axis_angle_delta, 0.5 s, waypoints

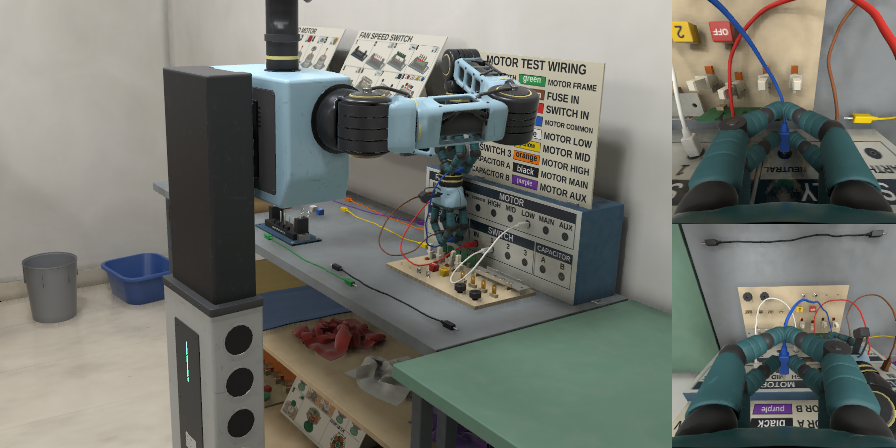R 469 -38 1077, 0 0 -100, 7 100 0, 0, tips 18 -4 129, 19 5 130, -19 11 131, -19 -11 131. L 586 104 862, 0 0 -100, 8 100 0, 0, tips 18 3 131, 19 -6 132, -19 -10 131, -19 11 131. Base. Camera -730 -1302 1437, 55 79 -27, 82 -57 1

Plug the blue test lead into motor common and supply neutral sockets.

right position: 0.0 0.0 0.0; thumb: 0.0 2.2 -1.4; index: 0.0 -3.4 -2.7; middle: 0.0 -3.8 -2.7; ring: 0.0 3.8 -2.7
left position: 1.2 -0.1 0.0; rotation: 0.01 -1.00 0.05 0.3; thumb: 0.0 -2.6 -1.7; index: 0.0 3.9 -3.1; middle: 0.0 3.7 -2.8; ring: 0.0 -3.8 -2.6
